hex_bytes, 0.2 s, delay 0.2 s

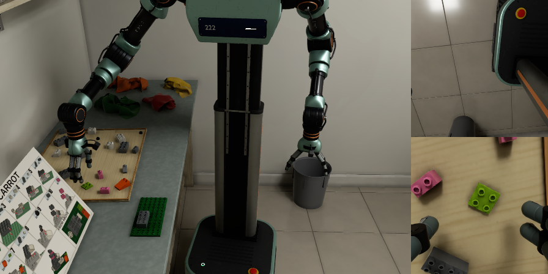R -461 810 1209, 0 100 0, -16 0 -99, 78, tips 0 -48 146, 12 47 146, -12 47 146. L 391 894 1329, 0 100 0, -98 0 21, 126, tips 0 75 145, 12 -74 147, -12 -74 147. Base. Camera 1681, -1 49 87, 100 2 0

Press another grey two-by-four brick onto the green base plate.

60178D7F17FA7E6AC7601800800800800800800800800800800800800800800800000800800800800800800800800800800800800
